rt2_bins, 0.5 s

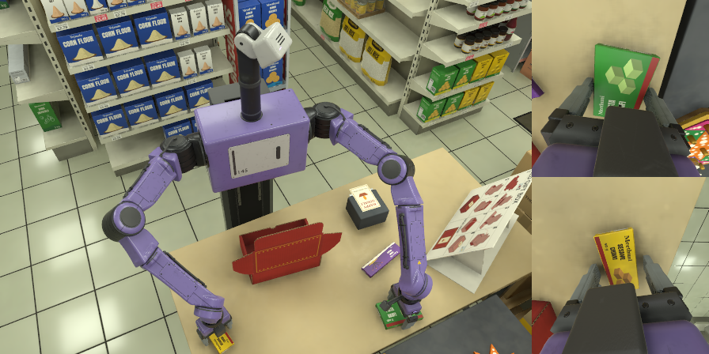R 496 -267 817, 0 0 -100, 33 -95 0, 79. L 613 321 817, 0 0 -100, 100 -5 0, 94. Base. Camera 1013 -246 2181, -61 18 -77, 30 95 -1

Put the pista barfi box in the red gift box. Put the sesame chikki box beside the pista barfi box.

0 128 128 128 128 128 128 72 128 128 128 128 128 128 41 128 128 128
